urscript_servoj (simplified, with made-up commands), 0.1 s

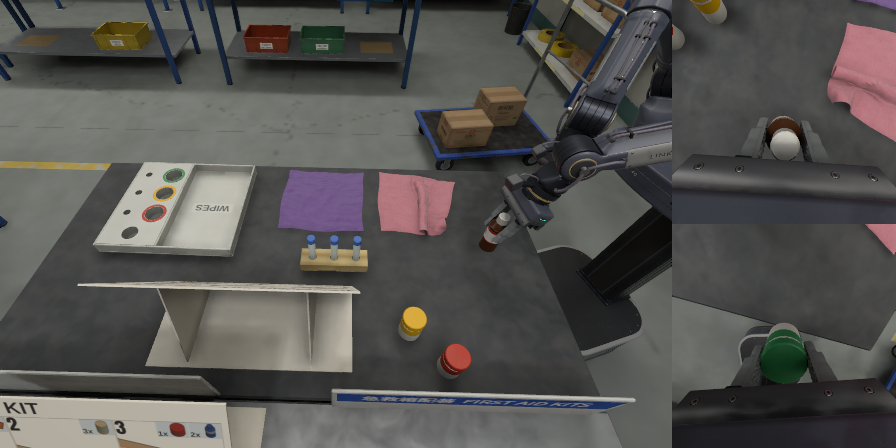R joints -12 46 3 99 -32 44 35, 471 -100 121, 0 0 -100, 6 -100 0, 50. L joints -20 69 -4 52 -24 47 20, 691 3 143, 34 -6 -94, -17 -98 0, 39. Torso joints 582. Base. Camera 1190 356 747, -18 -61 -77, -96 28 1
right: servoj([-0.2018, 0.8051, 0.0489, 1.7352, -0.5576, 0.7687, 0.6125])
right: rq_move(138)
left: servoj([-0.3508, 1.2110, -0.0785, 0.9118, -0.4147, 0.8121, 0.3509])
left: rq_move(164)
set_torso([0.582])
set_base([0.000, 0.000, 0.0000])

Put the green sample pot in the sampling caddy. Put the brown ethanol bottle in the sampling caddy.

right: servoj([-0.2007, 0.8050, 0.0493, 1.7346, -0.5572, 0.7692, 0.6113])
right: rq_move(147)
left: servoj([-0.3507, 1.2109, -0.0784, 0.9103, -0.4146, 0.8139, 0.3502])
left: rq_move(177)
set_base([0.000, -0.034, 0.0415])
